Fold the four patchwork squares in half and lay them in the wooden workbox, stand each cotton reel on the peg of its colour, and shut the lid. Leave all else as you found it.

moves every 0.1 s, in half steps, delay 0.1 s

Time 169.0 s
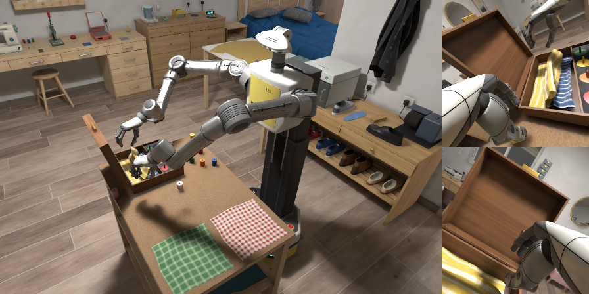C536 R379727565476593472422464448044t514520634i525581635m506581635r488581632e441659670 L415728507495600508597507475044t514479634i525419635m506419636r489418631e514632481

R509494504512498486500 L501490542502464494500
R510492507512498482500 L500490543503464492500
R511492505513500480500 L497492547503464492500
R514492505513500480500 L495492547503464492500e469478574
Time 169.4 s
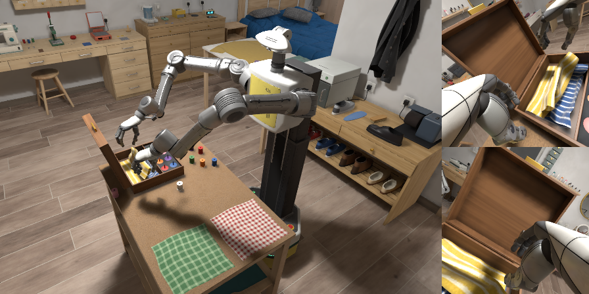C536 R380726565485596478420475446044t514520634i525581635m506581635r488581632e440651667 L415727514497600509600503498044t514479634i525419635m506419636r489418631e511625488

R512494503515498481500 L492494548503464492500e471488572
R511496505514498483500 L490496547502464494500e474496567
R511496502513498485500 L491498545501464496500e474508560
R511498502512498486500 L489500545502464497500e475522551
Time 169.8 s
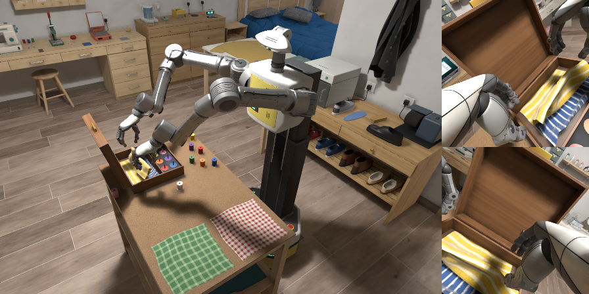C536 R383726567501599488418494443044t514520634i525581635m506581635r488581632e438640662 L413726525500599511596497528044t514479634i525419635m506419636r489418631e506621501

R509502501511498488500 L486502546502464497500e479530546
R509506501510498490500 L486506546501464496500e476546542
R510518500508500488500 L487518540501468496500e481558531
R507540500508500488500e490500454 L494540527503478495500e483580510
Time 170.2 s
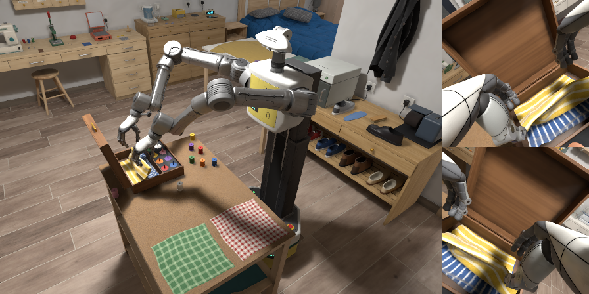C536 R385727568510599494419505442044t514520634i525581635m506581635r488581632e437634657 L409727535500599513585493552044t514479634i525419635m506419636r489418631e502626510

R504556498508500491500e488516453 L495552514503488495500e488586499
R501556498506500495500 L499556502502496497500e493572503
R504550501 L503546499501500498500
R506536502 L506534502
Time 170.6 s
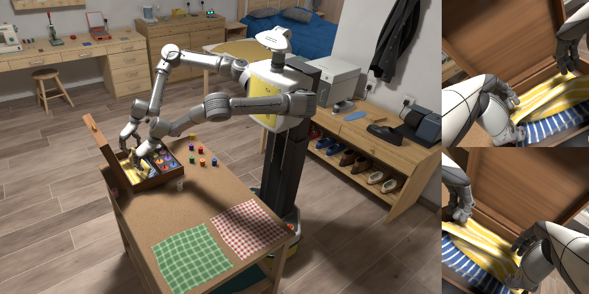C536 R385738568516599499419513442044t514520634i525581635m506581635r488581632e435636650 L408738538503599515581489558044t514479634i525419635m506419636r489418631e500640512

R503522502 L504520501500500500500
hold
R504500498 L503500499502500501500
hold
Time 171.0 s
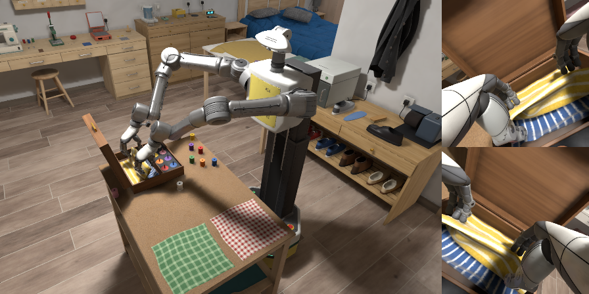C536 R385743568516599499419513443044t514520634i525581635m506581635r488581632e434640649 L408742538504599515581488558044t514479634i525419635m506419636r489418631e499644512

hold
Rt501505500i500497500m500497500r500496500 Lt501496500i500503500m500504499r500503500
Rt501506500i500495500m500496500r500494500 Lt501494500i500504500m500506499r500505500
Rt501506500m500496500 Li500504500r500505500
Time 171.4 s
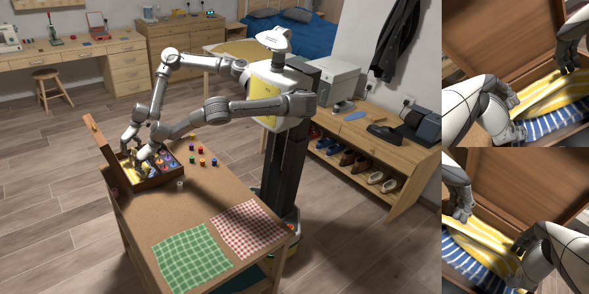C536 R385743568516599499419513443040t514523634i525580635m506579635r489579632e434641649 L408742538503599516581488558040t514477634i525421635m506421635r489420631e499644512

Rt501505500i500495500m500496500r500494500 Lt501496500i500504500m500504500r500505500
Rt501504500i500496500m500496500r500494500 Lt501496500i500504500m500504500r500505500
Rt501504500i500496500m500496500r500494500 Li500504500m500504500r500505500
Rt501504500i500495500m500496500r500494500 Lt501496500i500504500m500504500r500505500
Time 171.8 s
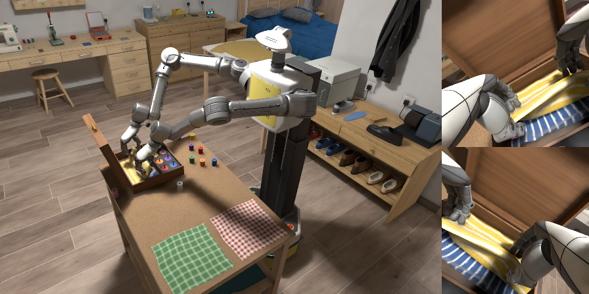C536 R385743568516599499419513443029t515529634i525574635m506574635r489571632e434641649 L408742538503599516581488558029t515472634i525426635m506427635r489426631e499644512

Rt501504500m500496500r500494500 Lt501496500i500504500m500504500r500505500
Rt501504500i500495500m500496500r500494500 Li500504500m500504500r500505500
Rt501504500i500495500m500496500r500494500 Lt501497500i500504500m500504500r500505500
Rt501504500i500495500m500496500r500494500 Lt501496500i500504500m500504500r500505500
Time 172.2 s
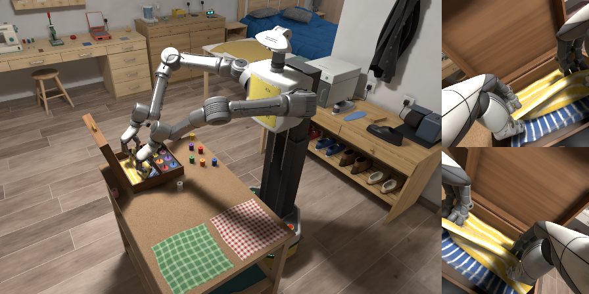C536 R385743568516599499419513443019t516534634i525568635m506569635r489564632e434641649 L408742538503599516581488558020t516468634i525431635m506432635r489433631e499644512

Rt501504500i500495500m500496500r500494500 Li500504500m500504500r500505500
Rt501504500i500495500m500496500r500494500 Lt501496500i500504500m500504500r500505500
Rt501504500i500495500m500496500r500494499 Lt501496500i500504500m500504500r500505500
Rt501504500i500495500m500496500r500494499 Li500504500m500505500r500505500
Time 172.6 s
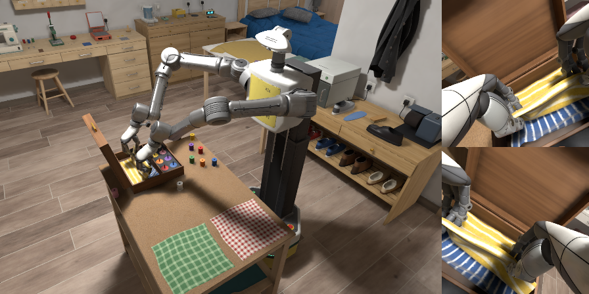C536 R385743568516599499419513443008t517539634i525562636m506564635r489556632e434641649 L408742538503599516581488558011t516463634i525436635m506437635r489439631e499644512

Rt501504500i500495500m500496500 Lt501496500i500504500m500505500r500505500
Rt501504500i500494500m500496500r500498500 Lt501496500i500505500m500505500r500505500
Rt501505500i500494499m500496500 Li500505500m500505500r500505500
Rt501505500i499493498m500495500 Lt501496500i500505500m500505500r500504500
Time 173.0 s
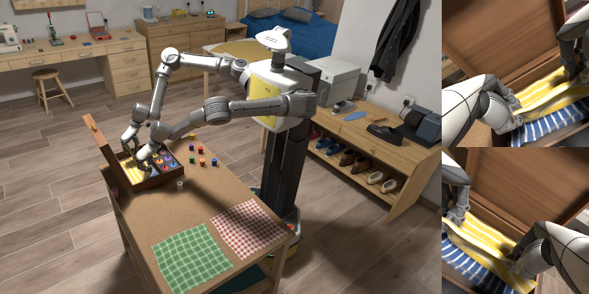C536 R385743568516599499419513443000t517542635i526557636m506559635r489552631e434641649 L408742538503599516581488558001t517459634i525441635m506442636r489445631e499644512

Rt501507499m500495500 Lt501496500i500505500m500506500
Rt501503499m500494500 Lt501494500i500506499
Rt501505498i499498499m500496499 Lt501492498i498506498m500504498
Rt502518494i497491497m500496497 Lt503477492i496513495m499509495
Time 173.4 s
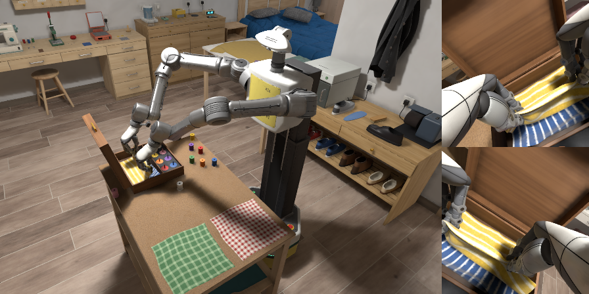C536 R385743568516599499419513443000t517541636i526556636m506556636r489552631e434641649 L408742538503599516581488558000t517460636i526444636m507445637r489448631e499644512

Rt504531488i496485494m500493495 Lt505465484i494520491m499513493
Rt505540481i494479490m499490494 Lt505462482i495522490m499515492
Rt505538481 Lt505462482
Rt505538481 Lt505464482
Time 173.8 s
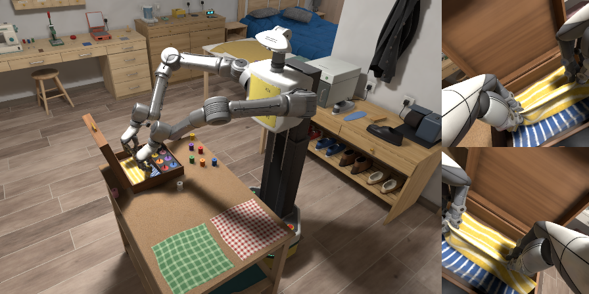C536 R385743568516599499419513442000t517544635i527555636m506556636r489552631e434641649 L408742538503599516581488558000t517456635i526444636m504447636r489449631e499644512

Rt505537482 Lt504465482m503510494
Rt505537482 Lt504466483
Rt505536482 Lt504466482
Rt505536482 Lt504466483
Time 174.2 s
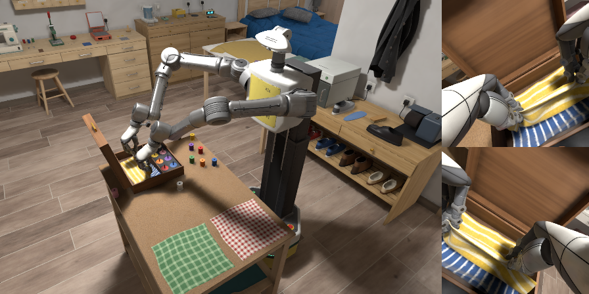C536 R385743568516599499419513443000t518545635i527556636m505556636r489552631e434641649 L408742538503599516581488558000t518455635i525444636m505448636r489449631e499644512

Rt505536482 Lt504466483m501511494
R503496502499500502500t505536482 L504496498499500502500t504466483
R503492502497500505500t505536482 L506492499497500505500t504466483
R503486502494500508500t505536482e500508507 L506486499493502510500t504466482e503508488
R505484503491500513500t505536482e506522531 L504482501491502513500t504466483e503510481
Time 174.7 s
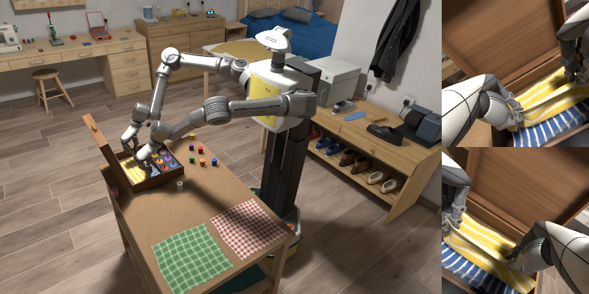C536 R385742568515599498419512442000t518545635i527556636m505556636r489552631e435641650 L408742538503599515581489558000t518455635i525444636m502449635r489450631e499644512

R506482502488500518500t505536482 L504482498489500517500t504466483e503504488
R505480503484500520500t505536482 L502482497487500520500t504466483e501502496
R502482504483500522500t505536482 L503484499483502522500t504466483e502516487
R503486502482500524500t505536482 L501486498484502523500t504466483e503524485
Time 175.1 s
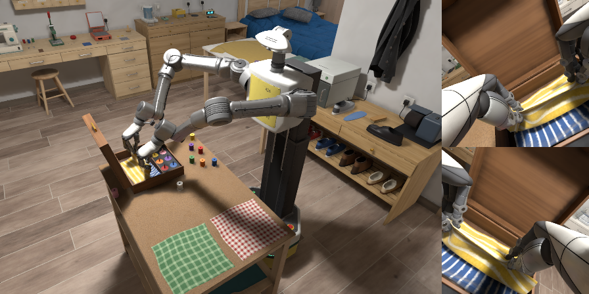C536 R385739568505600491419499442000t518545635i527556636m505556636r489552631e437647659 L408739538493599508582502558000t518455635i525444636m503449635r489450631e500643509

R502488501482502526500t505536482 L501488496484500523500t504466483e500524493
R502494501482502524500t505536482e512546525 L501494496484500523500t504466483e502528497
R498492499482500524500t505536482e520568531 L499492494483502525500t504466483e503538492
R498494496481500524500t505536482e525584531 L497494493483502525500t504466483e503542495
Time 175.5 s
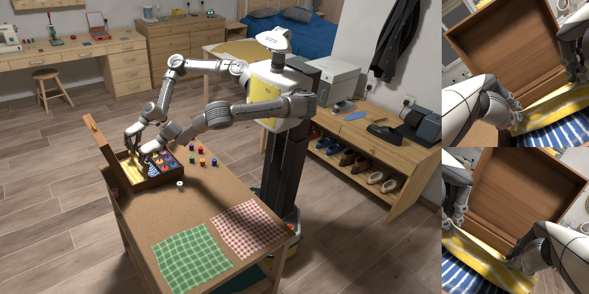C536 R384736567486597478420476444000t518545635i527555636m505556636r489552631e440656668 L406736537474596494580524555000t518455635i525444636m503449635r489450631e501647507

R497500498483502525500t505536482 L496498492483502525500t504466483
R492498494482502526500t505536482 L490500490483502525500t504466483e506554499
R490506493483502522500t505536482 L488508489487502523500t504466483e507558500
R488516492487502515500t505536482 L487516487492502516500t504466483e506560502
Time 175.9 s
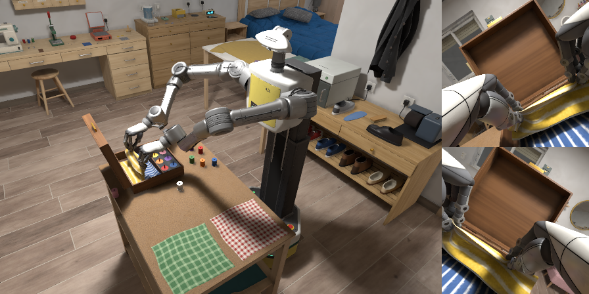C536 R382735566470589467426456449000t518545635i527555636m505556636r489552631e445672673 L404735535458589483574545550000t518455635i525444636m503449635r489450631e502655506

R490518493492502512500t505536482 L489518488493502510500t504466483e509552501
R493514496494502508500t505536482 L492516490496502507500t504466483e505548503
R497508498t505536482 L496508492497500505500t504466483e504536505
Rt505536481 Lt504466483
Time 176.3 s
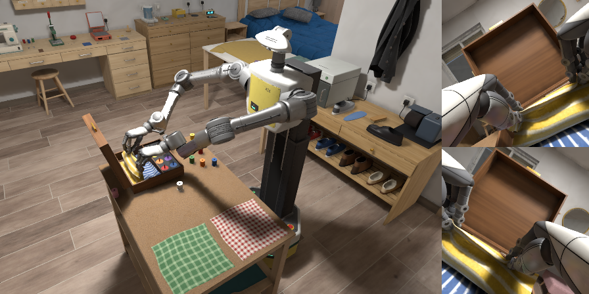C536 R380738564462584462430447453000t518545635i527555636m505556636r489552631e448683673 L400738533450584479571553546000t518455635i525444636m503449635r489450631e503665506

R500498500t505536481 Lt504466483
Rt505536482 Lt504466483
Rt505536482 L504500498t504466483
R502494501499500502500t505536482 L502496497502500501500t504466483
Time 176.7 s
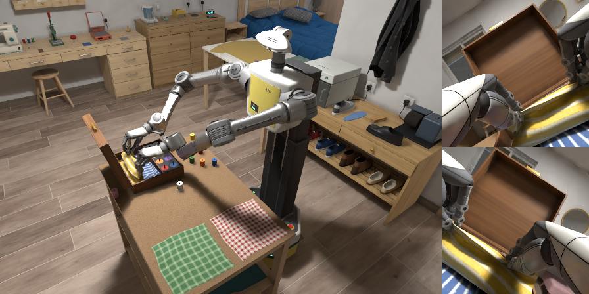C536 R379739564461584461430446453000t518545635i527555636m505556636r489552631e448684672 L400739533449583478570555546000t518455635i525444636m503449635r489450631e503667506

R501490498t505536482 L502492497501500503500t504466483
R498484496499500504500t505536482 L499486494t504466483
R495476494498500506500t505536482 L497480493498500503500t504466483
R490474493496500507500t505536482 L492476490497500505500t504466483
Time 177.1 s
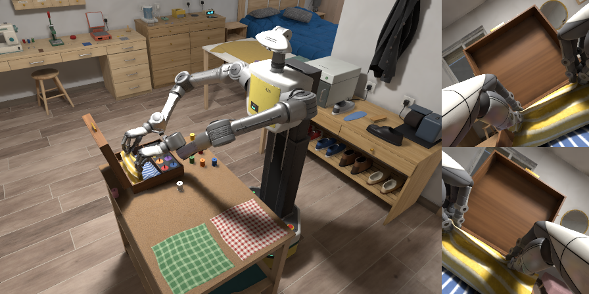C536 R378737563460583461431444454000t518545635i527555636m505556636r489552631e448684672 L399737532448583478569556546000t518455635i525444636m503449635r489450631e503667505

R483474489494502508500t505536482 L486476485497500508500t504466483
R478480485494502508500t505536482 L479480481497500508500t504466483
R475488480496502507500t505536482e495518472 L474490478496502507500t504466483e497508515
R473494479497502505500t505536481e495518468 L472496476497502505500t504466483
